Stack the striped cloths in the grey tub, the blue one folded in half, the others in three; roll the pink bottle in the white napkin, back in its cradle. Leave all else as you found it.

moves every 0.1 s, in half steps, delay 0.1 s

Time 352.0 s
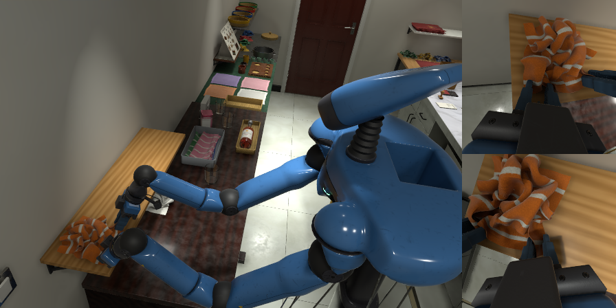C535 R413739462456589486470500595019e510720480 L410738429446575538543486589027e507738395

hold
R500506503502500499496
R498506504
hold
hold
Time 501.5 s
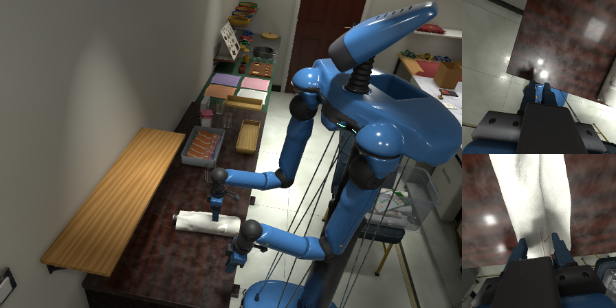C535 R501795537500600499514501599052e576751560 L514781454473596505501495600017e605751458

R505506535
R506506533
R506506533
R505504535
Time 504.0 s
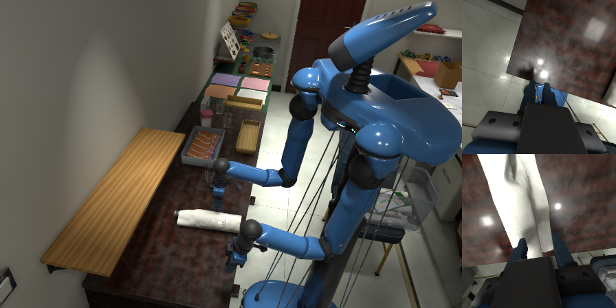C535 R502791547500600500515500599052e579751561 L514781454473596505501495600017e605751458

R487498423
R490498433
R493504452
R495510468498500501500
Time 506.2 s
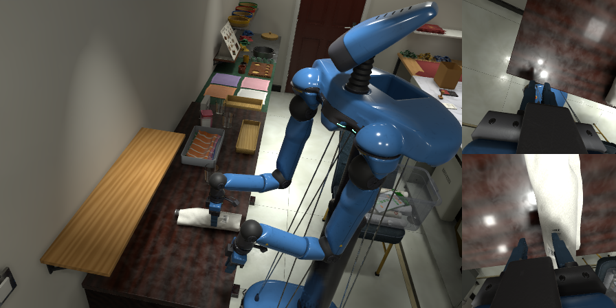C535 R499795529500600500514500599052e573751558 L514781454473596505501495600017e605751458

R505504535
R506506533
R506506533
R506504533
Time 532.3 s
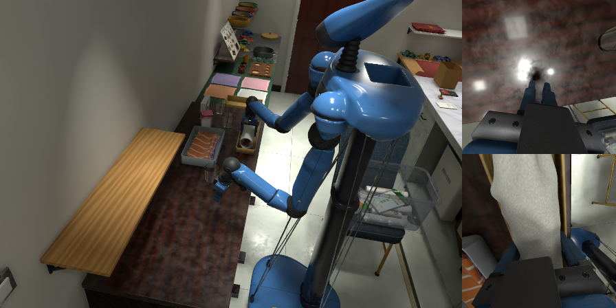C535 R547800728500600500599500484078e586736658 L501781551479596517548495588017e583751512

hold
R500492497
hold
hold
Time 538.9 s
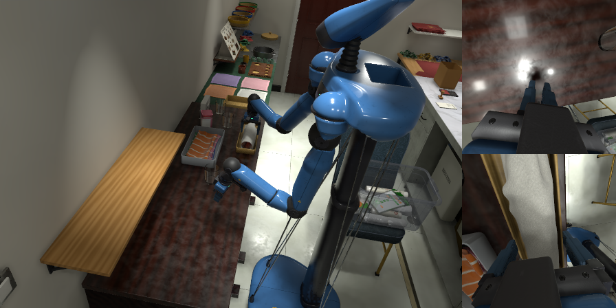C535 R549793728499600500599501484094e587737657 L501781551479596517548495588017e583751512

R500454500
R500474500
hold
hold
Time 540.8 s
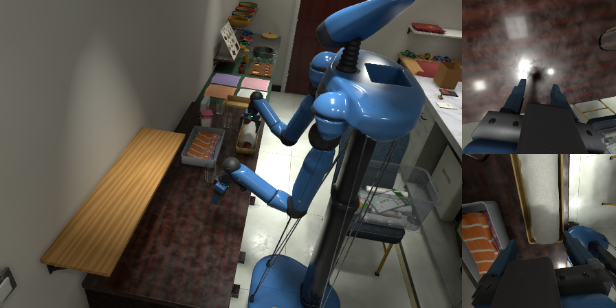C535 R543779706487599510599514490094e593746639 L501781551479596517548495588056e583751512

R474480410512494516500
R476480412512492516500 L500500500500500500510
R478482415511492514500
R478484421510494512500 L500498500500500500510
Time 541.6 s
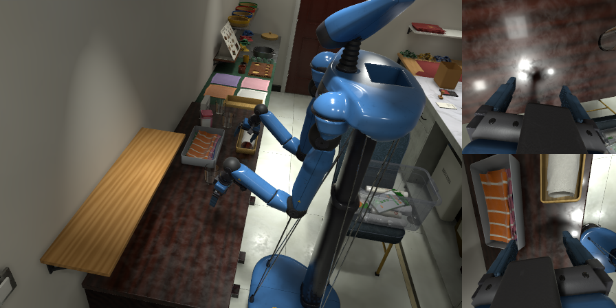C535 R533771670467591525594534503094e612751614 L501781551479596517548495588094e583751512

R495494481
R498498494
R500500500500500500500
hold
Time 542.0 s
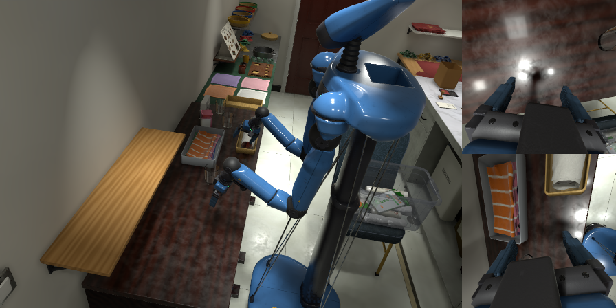C535 R532769665463589526593537505094e615751612 L501781551479596517548495588094e583751512

R500500500
hold
hold
R500500500
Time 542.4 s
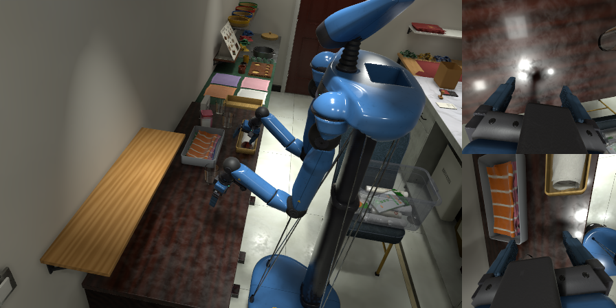C535 R531770665463589526593537505094e615751612 L501781551479596517548495588094e582751512

hold
hold
hold
hold
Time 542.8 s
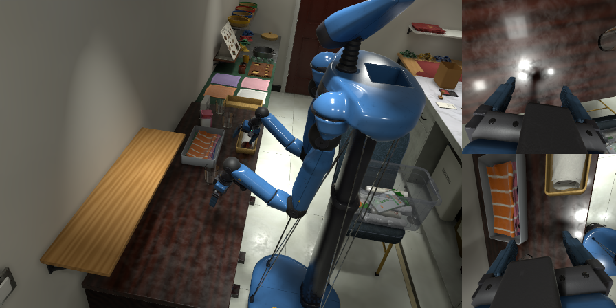C535 R531770665463589526593537505094e615751612 L501781551479596517548495588094e582751512

done
